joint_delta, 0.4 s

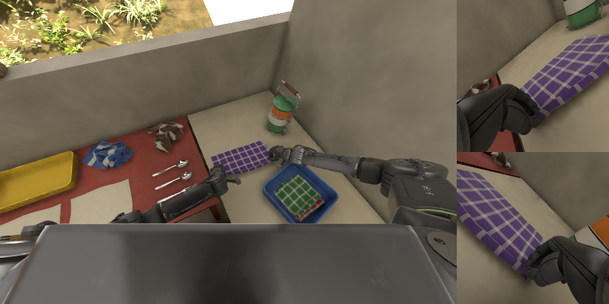R joints 49 49 -97 84 23 -21 55, 489 -233 824, 0 0 -100, 91 42 0, 0, tips 14 37 102, 19 47 105, 5 44 104, -8 36 47, -18 35 43. L joints 10 19 -61 96 -17 -69 83, 396 25 825, 3 -13 -99, -98 -21 0, 0, tips 15 -37 102, 20 -48 105, 6 -47 104, -9 -36 47, -18 -35 43. Torso joints 883. Base. Head 0 60. Camera 120 -1 1536, 50 0 -87, 0 -100 0

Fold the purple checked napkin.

R492509506511491498503512t499491502i500504501m500507502r500498504l501498506 L493501498508493495503512t498510502i500497500m499495501r500502507l501502507 B500500500 E501500
